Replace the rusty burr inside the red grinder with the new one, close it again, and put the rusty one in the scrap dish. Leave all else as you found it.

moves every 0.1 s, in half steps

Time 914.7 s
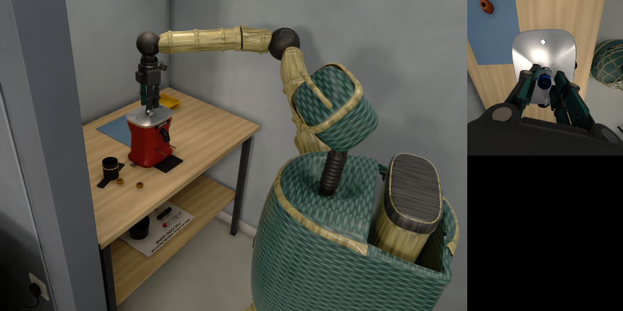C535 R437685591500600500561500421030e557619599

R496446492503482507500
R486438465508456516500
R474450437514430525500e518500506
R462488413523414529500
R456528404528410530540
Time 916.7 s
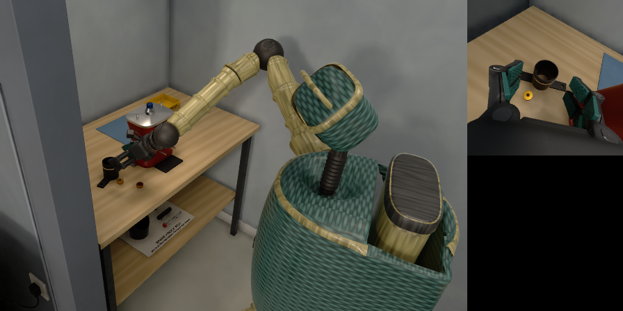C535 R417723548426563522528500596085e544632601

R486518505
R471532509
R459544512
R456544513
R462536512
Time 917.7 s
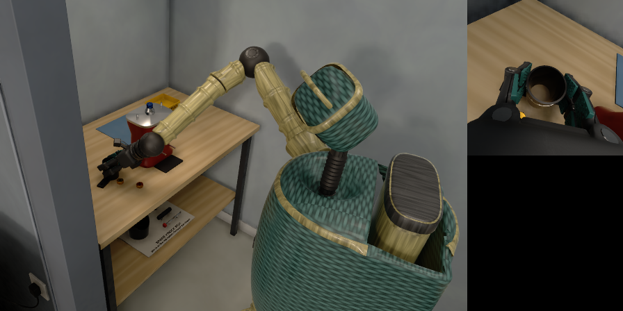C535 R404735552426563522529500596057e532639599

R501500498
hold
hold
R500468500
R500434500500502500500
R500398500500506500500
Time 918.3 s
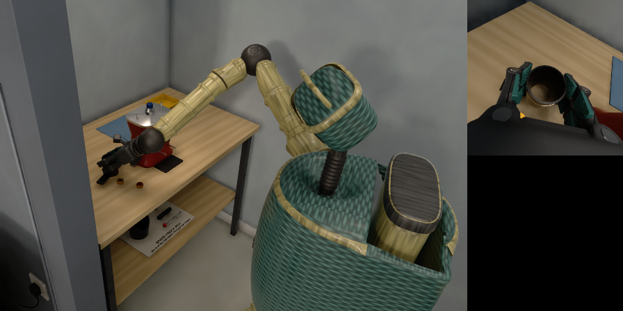C535 R404729553426563522529500596057e534635599

R502378501500510500500
R504368505501510498500
R509364509501510498500
R512364514500512500500
R516368522500512500500
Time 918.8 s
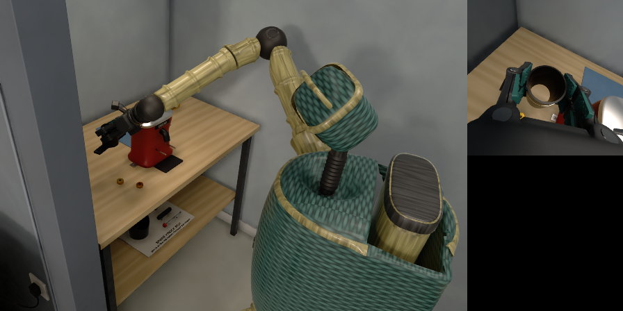C535 R406695555428563529538500593057e545616593

R525372533500512500500
R535380547500512500500
R551402566502512501500
R564432581502512501500
R575470597500512500500
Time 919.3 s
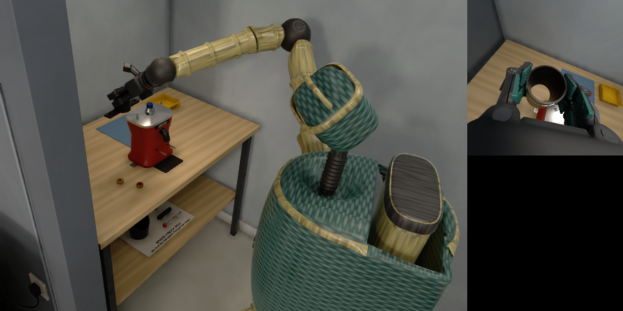C535 R416669567431563536546500589057e566610595

R579504602500512500500
R572526595501512498500
R562540577501512498500
R539546548
R519548521500504500500
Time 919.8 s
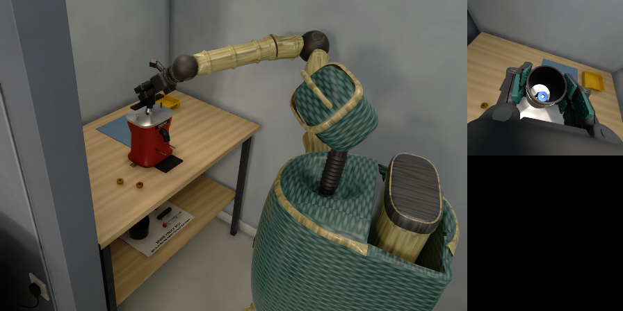C535 R434673590435563542555500584057e585622604

R504534505
hold
hold
hold
R500502500
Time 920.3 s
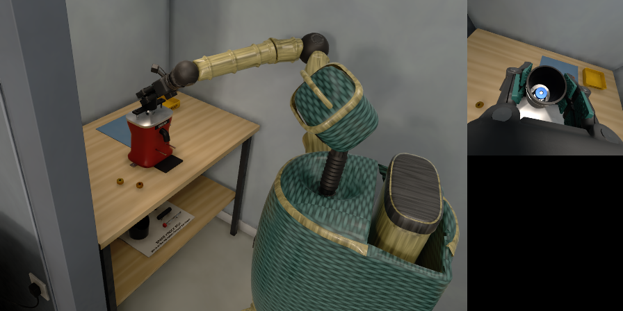C535 R436678592436563543556500583057e585623605

R500506503
R502508501
R501508498
R501508498
hold
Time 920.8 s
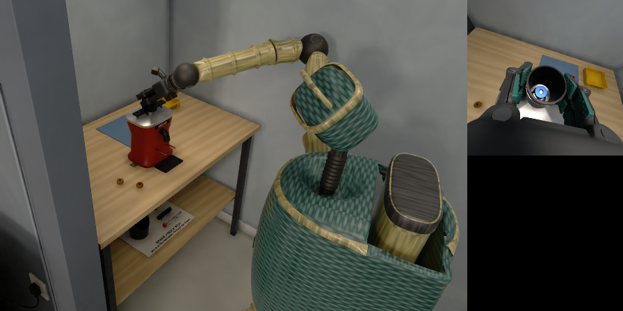C535 R436680592435563543556500583057e585624606

R500502500
R500500497
hold
hold
R501508498
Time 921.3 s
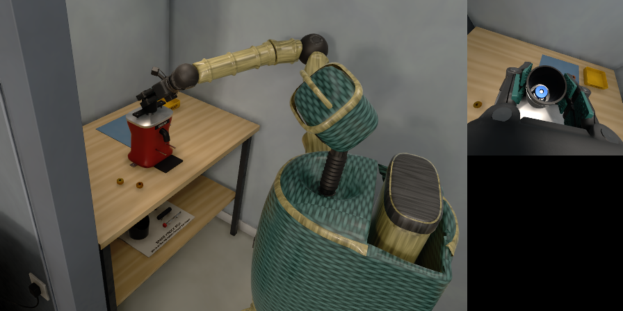C535 R436681592435563543556500583057e585624606

R500518500
R500522500
R500520497
hold
R500502497
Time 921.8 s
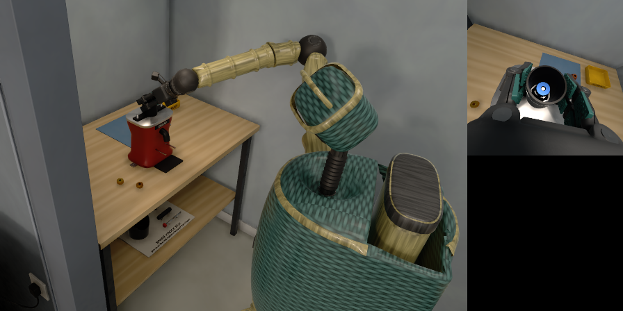C535 R436686592436563543556500583057e584626607

hold
hold
R500502500500500500523
hold
hold
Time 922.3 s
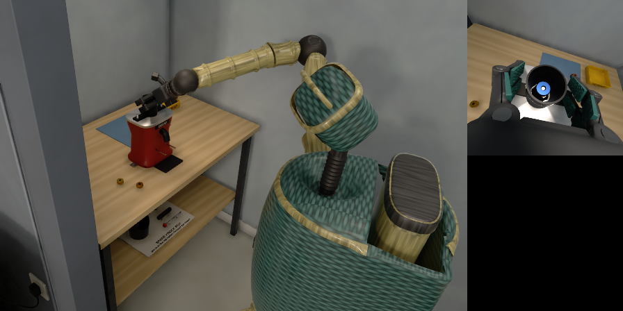C535 R436686592436563543556500583080e584626607

hold
R500482497501500498500
R500456497501500496500
R497426490498496489500
R494406481498490479500
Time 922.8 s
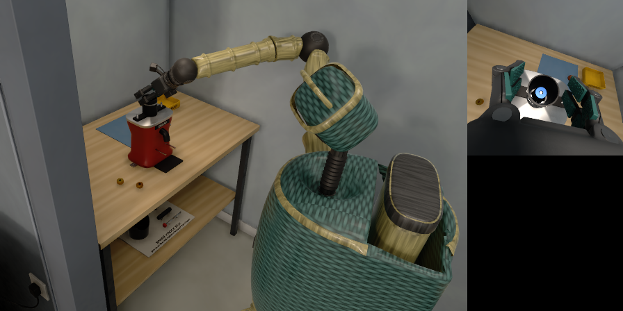C535 R435675591438567541554497584080e584621604

R483412455497488470500e465436460
R467444419496486468500
R456488397496484468500
R454526393495482469500
R460554399492482470460
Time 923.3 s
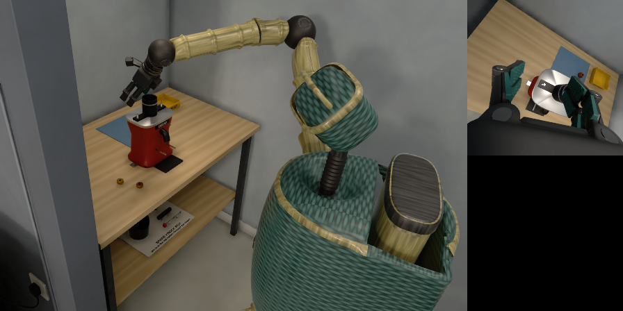C535 R426669568455584530538487592080e567606592

R462572406492482470500
R466584414492480470500
R471594424490480470500
R479604438488480472500
R482612450487480473500
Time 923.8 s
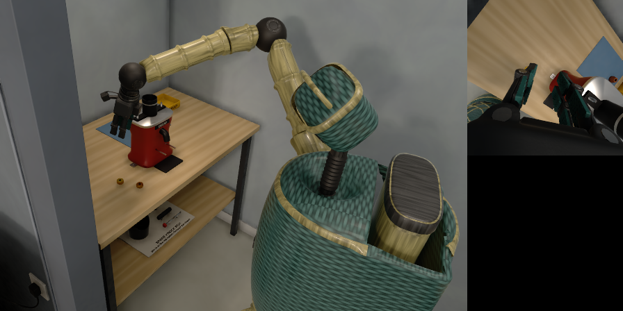C535 R418694548476596517517487598040e541608585

R487618461487478473500
R490620470486478475500
R494616481488480476500
R498606489486482478500
R500590493489486485500
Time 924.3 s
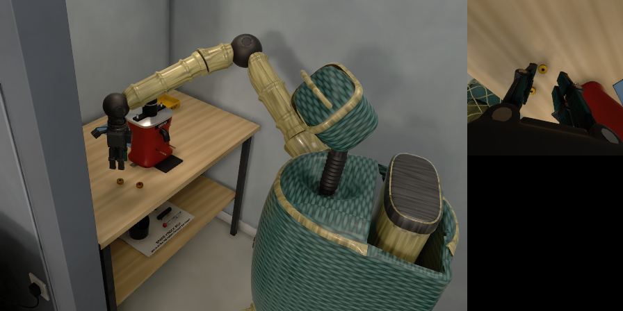C535 R416724542497600502497498600040e522624586

R501572496493490490500
R501546498
hold
R501502498
hold
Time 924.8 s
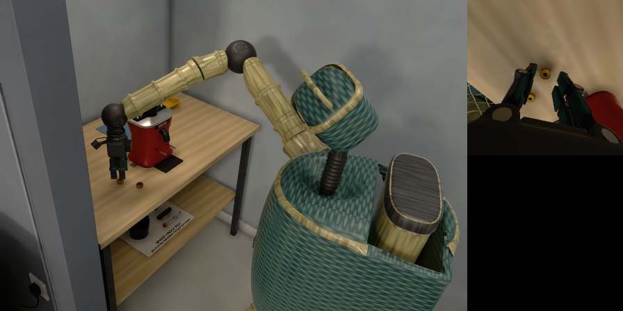C535 R416732541500600500494500600040e518630587

hold
hold
hold
R500498503
hold
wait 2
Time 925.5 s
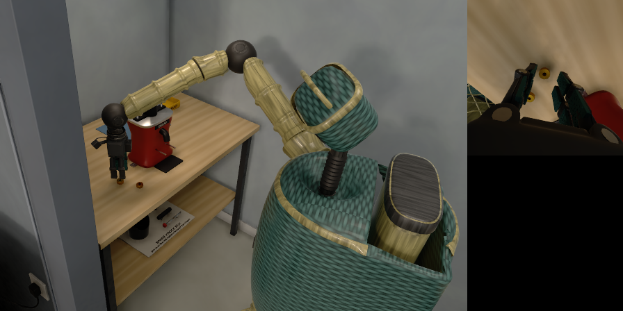C535 R416732542500600500494500600040e518630587

R500522497
R500542497
R501546498
R501532498
R501518498
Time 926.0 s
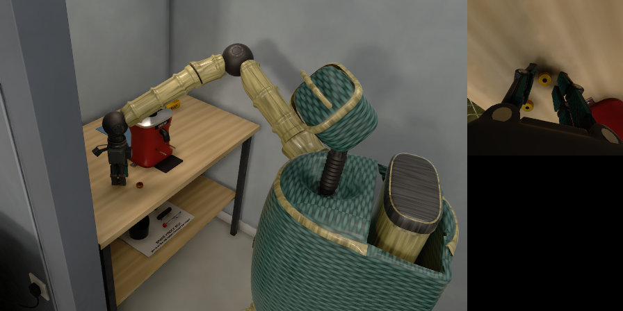C535 R416740542500600500494500600040e516634587

R498510499500500500475
R498506499
hold
hold
hold
R501500498500500500492
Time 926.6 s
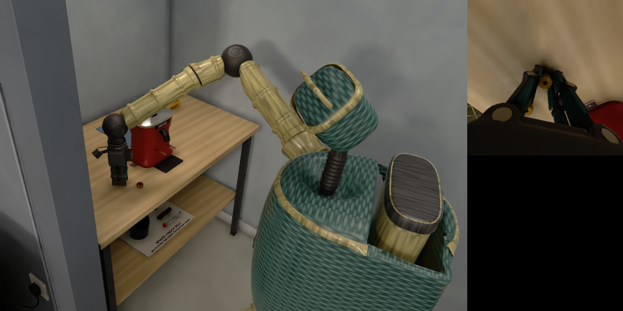C535 R416742542500600500494500600022e515635587

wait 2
R500500500
R500496500500498500500
R500472500500486500500
R500442500500470500500
R500410500500454500500
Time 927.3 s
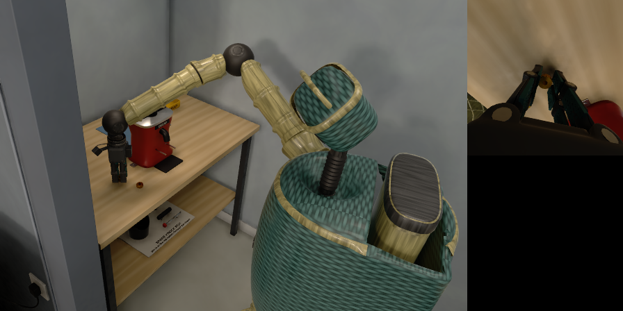C535 R416736542500600500483500599022e517633588

R500394503500440500500
R501384506500430500500
R503380510500428500500
R504378515498426499500
R504378518501426498500
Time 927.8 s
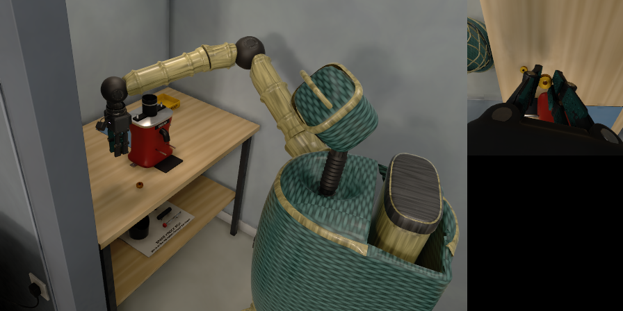C535 R417706544499600500428500570022e526627590

R507382525501426498500
R509382531500426500500
R513386544500426500500
R517394555501426498500
R519402566501426498500
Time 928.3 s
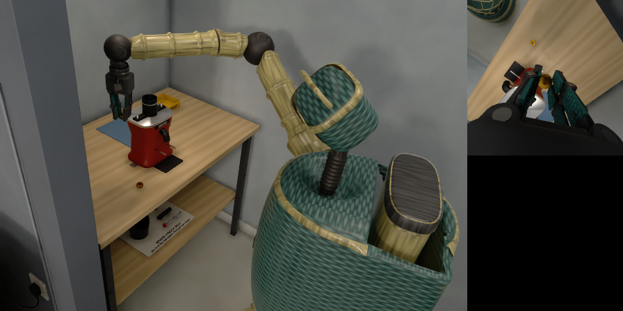C535 R420675554500600500400500508022e534623592

R522410575501426498500
R527426586500426500500
R529450590500426500500
R521516570501432498500
R512580541503442500500
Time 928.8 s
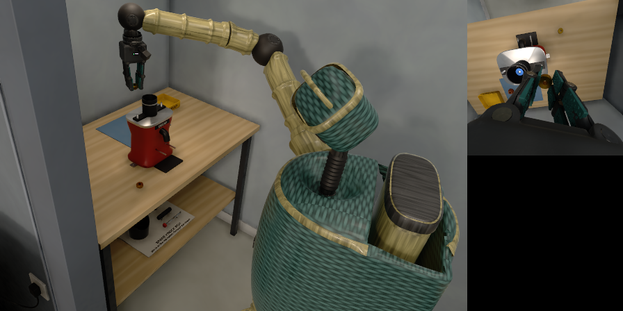C535 R427660575500600499417499444022e542627598

R503606517503464500500
R502596504
R501574498
R500556497
R500530497
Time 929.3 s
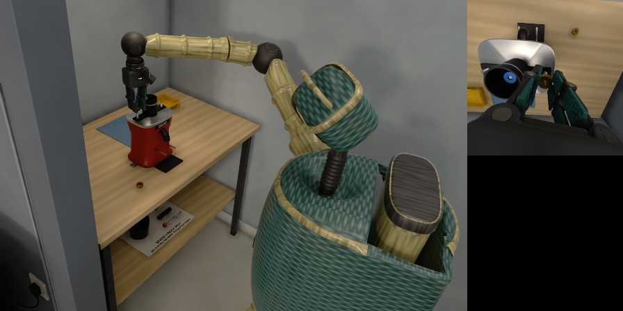C535 R427683578500600501427501432022e544636603

R501508498
hold
hold
R498502499500494500500
R500506500500486500500
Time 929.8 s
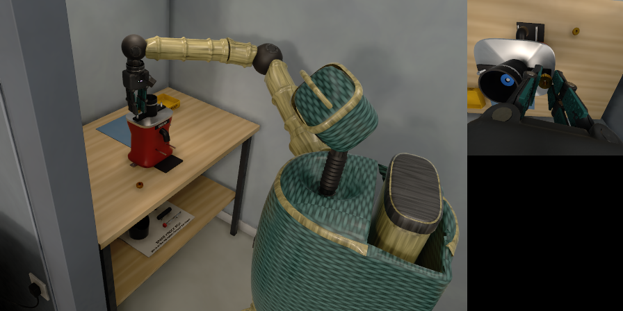C535 R427685578500600500428500431022e544637604

R500512500500468500500
R501514498500452500500
R500512497500440500500
R500506497500438500500
R500502497500460500500e496516505
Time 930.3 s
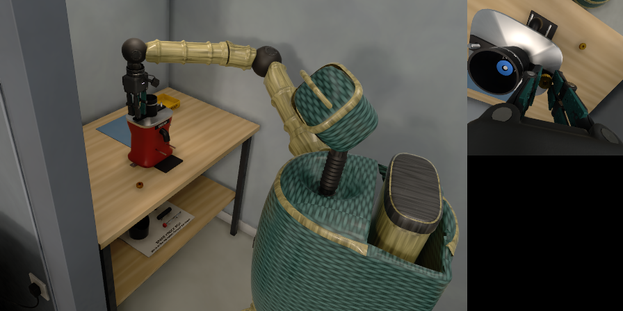C535 R427688578500600500464500407022e544640605

R501500498500486500500
R500500500
R498498499500500500500
R500498497
hold
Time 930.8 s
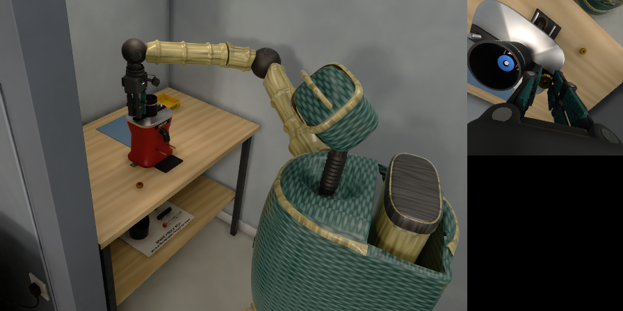C535 R427688578500600500471500404022e544642605

hold
R500506500
R500512497
hold
R500504497
hold
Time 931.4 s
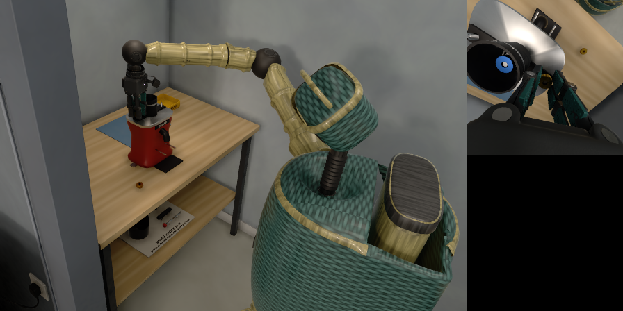C535 R427689578500600500470500404022e544642606

hold
R501502498500542500500
R501500498500586500500
R501500498500606500500
R500500497500606500500
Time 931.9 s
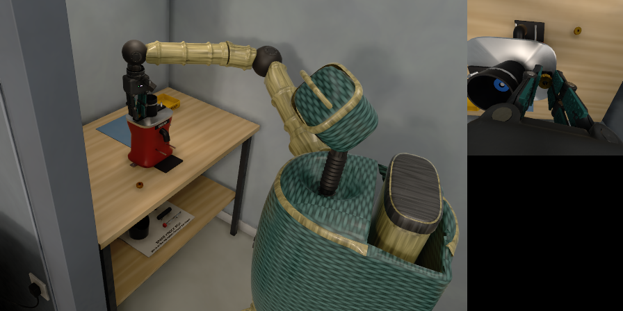C535 R427689578500600500428500431022e544639605

R501500498500606500500
R501500498500606500500
R501500498500606500500
R501500498500606500500
R501500498500604500500
